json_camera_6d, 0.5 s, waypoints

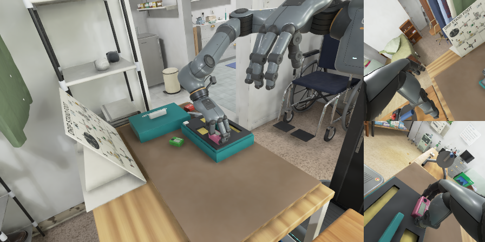R 121 47 734, 14 85 50, 49 38 -78, 54, tips 17 11 124, 27 81 125, 6 81 125, -13 42 57. L 182 -98 405, 13 86 50, 85 -35 39, 96, tips 17 13 122, 29 -106 123, 6 -107 125, -18 -107 121. Camera 1330, -13 -86 -50
{"right": {"position": [0.121, 0.047, 0.734], "rotation": [0.860, -0.354, 0.368, 0.492, 0.384, -0.781], "gripper": 0.054, "thumb": [0.017, 0.011, 0.124], "index": [0.027, 0.081, 0.125], "middle": [0.006, 0.081, 0.125], "ring": [-0.013, 0.042, 0.057]}, "left": {"position": [0.182, -0.098, 0.405], "rotation": [-0.510, -0.378, 0.773, 0.851, -0.354, 0.388], "gripper": 0.096, "thumb": [0.017, 0.013, 0.122], "index": [0.029, -0.106, 0.123], "middle": [0.006, -0.107, 0.125], "ring": [-0.018, -0.107, 0.121]}}

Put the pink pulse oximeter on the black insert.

{"right": {"position": [0.120, 0.035, 0.728], "rotation": [0.860, -0.354, 0.367, 0.492, 0.384, -0.782], "gripper": 0.062, "thumb": [0.017, 0.007, 0.124], "index": [0.027, 0.085, 0.125], "middle": [0.006, 0.085, 0.125], "ring": [-0.013, 0.041, 0.058]}, "left": {"position": [0.182, -0.098, 0.405], "rotation": [-0.510, -0.378, 0.773, 0.851, -0.354, 0.388], "gripper": 0.096, "thumb": [0.017, 0.013, 0.122], "index": [0.029, -0.106, 0.123], "middle": [0.006, -0.107, 0.125], "ring": [-0.018, -0.107, 0.121]}}
